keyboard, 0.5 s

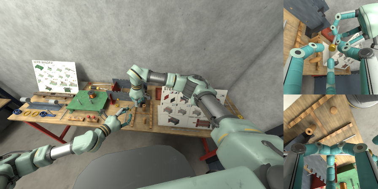R -27 520 417, 0 100 1, -92 1 -40, 1, tips 0 -7 130, 5 2 130, -12 6 130. L -90 509 339, 56 23 79, 13 -97 19, 34, tips 0 25 146, 22 -12 146, -22 -13 147. Base. Camera 1522, 0 72 69, 100 0 0

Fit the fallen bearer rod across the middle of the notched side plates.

R> z13 L> d5 f1 w7
